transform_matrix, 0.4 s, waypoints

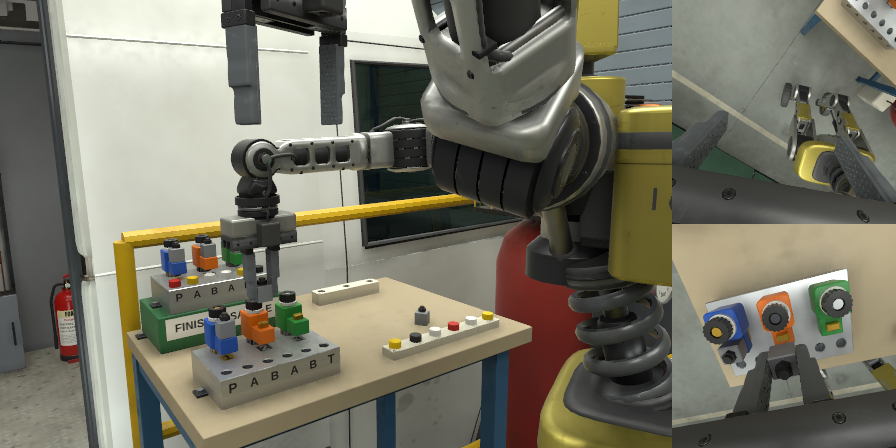R 486 19 147, 0 0 -100, -41 -91 0, 25. L 225 257 412, 0 0 -100, 0 -100 0, 110. Base. Camera -66 637 391, 54 -82 -17, -84 -55 -2
right matrix: 0.914 -0.405 -0.003 0.486 -0.405 -0.914 -0.002 0.019 -0.003 0.003 -1.000 0.147; gripper: 0.025
left matrix: 1.000 0.001 0.001 0.225 0.001 -1.000 0.000 0.257 0.001 0.000 -1.000 0.412; gripper: 0.110
base: 0.000 0.000 0.000

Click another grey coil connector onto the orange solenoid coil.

right matrix: 0.913 -0.407 0.001 0.488 -0.407 -0.913 0.001 0.019 0.000 -0.002 -1.000 0.142; gripper: 0.000
left matrix: 1.000 0.001 0.001 0.225 0.001 -1.000 -0.001 0.257 0.001 0.001 -1.000 0.412
